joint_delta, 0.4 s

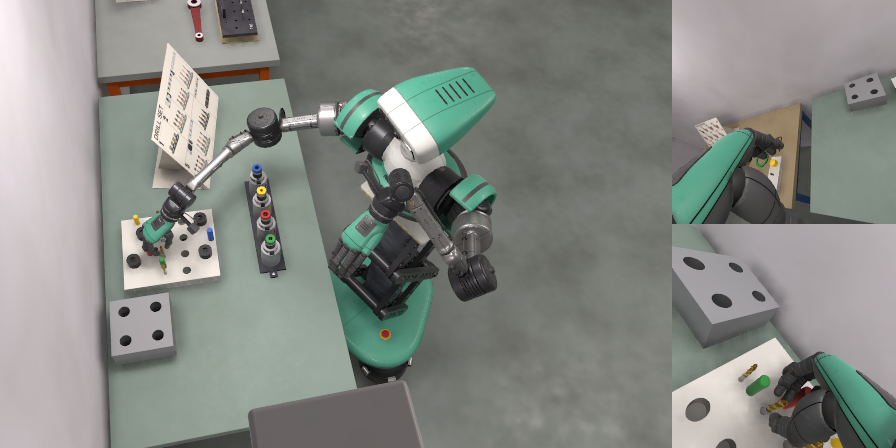R joints 75 46 -73 57 -117 52 -155, 672 -389 87, 0 -1 -100, 99 -16 0, 19, tips 15 30 125, 23 64 125, 6 64 125, -10 40 66, -22 39 60. L joints 119 37 -57 92 81 -115 50, 437 153 539, 0 0 -100, -100 0 0, 96, tips 15 12 123, 21 -106 124, 4 -106 125, -13 -107 122, -28 -104 102. Torso joints 314. Base. Camera 1025 590 1834, -40 -34 -85, -73 68 8

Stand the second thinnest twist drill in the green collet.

R500500500500500500500484t500509500i500493500m500492500r500500500l500500500
